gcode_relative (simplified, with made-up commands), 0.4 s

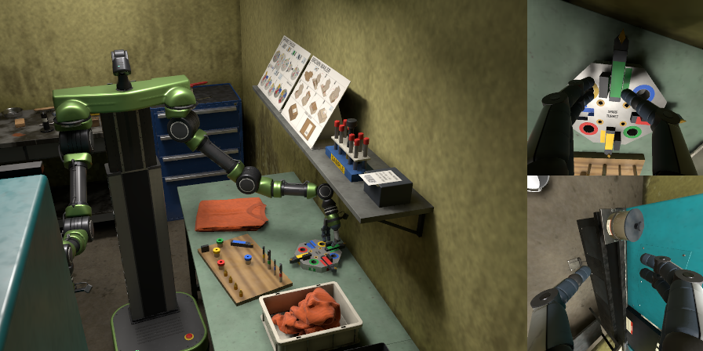R 777 -342 227, 67 -7 -74, 74 -7 67, 70, tips 0 -44 146, 12 43 147, -12 43 147. L 465 766 68, -1 0 -100, 100 7 -1, 38, tips 0 17 145, 12 -38 152, -12 -39 152. Base. Camera 2133 -185 1386, -83 31 -46, 36 93 -1

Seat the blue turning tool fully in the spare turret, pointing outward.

T1 G91 G1 X-0.3 Y0.5 Z0.4 A0.0 B0.0 C0.0 S70.3
T2 G91 G1 X-0.3 Y1.1 Z1.8 A0.0 B0.0 C0.0 S17.8
T2 M100 (index) 0.0 25.2 -5.0
T2 M100 (middle) 0.0 27.1 -5.4
